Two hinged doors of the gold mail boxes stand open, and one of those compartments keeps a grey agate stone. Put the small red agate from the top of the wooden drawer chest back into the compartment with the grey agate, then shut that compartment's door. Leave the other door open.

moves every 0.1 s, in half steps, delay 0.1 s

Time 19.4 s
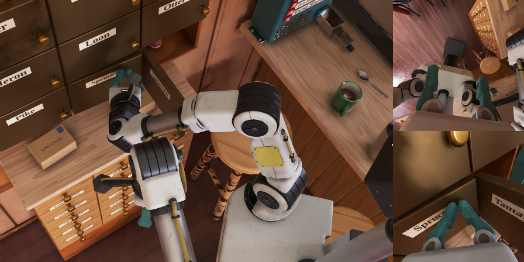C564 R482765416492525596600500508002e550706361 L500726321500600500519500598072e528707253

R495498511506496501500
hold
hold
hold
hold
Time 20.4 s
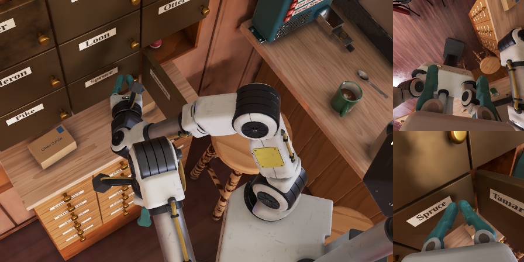C564 R483766410489521597599500511002e550705360 L500726321500600500519500598072e527707253

R532502412500502500540
R528504420500502500540
R524504433500502500540
R519502450500502500530
R514500464
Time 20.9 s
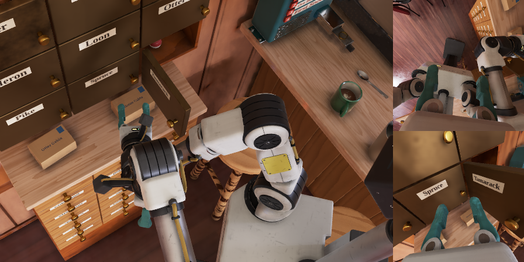C564 R489767391489521597599500511042e552703354 L500726320500600500519500598072e527707253

R510500479
hold
hold
hold
hold
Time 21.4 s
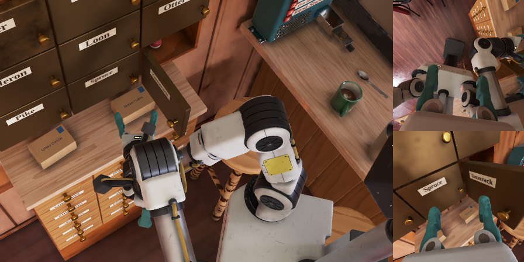C564 R490767387490521597599500511072e552703353 L500726321500600500519500598072e527707253

hold
hold
hold
hold
hold
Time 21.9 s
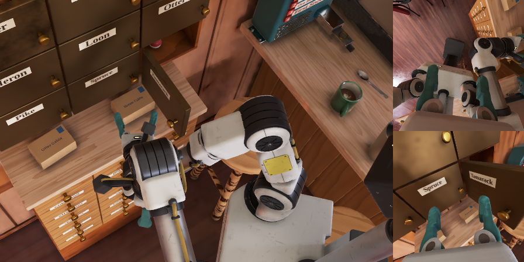C564 R490767387490521597599500511072e552703353 L500726321500600500519500598072e527707253

done
